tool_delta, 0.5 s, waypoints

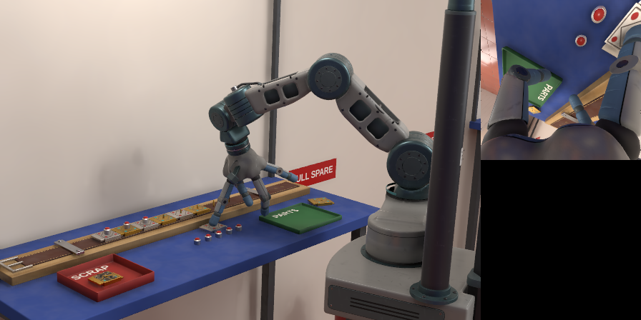R 55 658 1935, 29 94 17, -50 0 87, 56, tips 0 -38 158, 124 0 138, 0 37 158, -124 0 138. Base. Camera 703, 1 27 96, 100 -2 0

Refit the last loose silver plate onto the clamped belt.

R477503508500500500499t500500500i501500499m500500500r500500500 B500500500
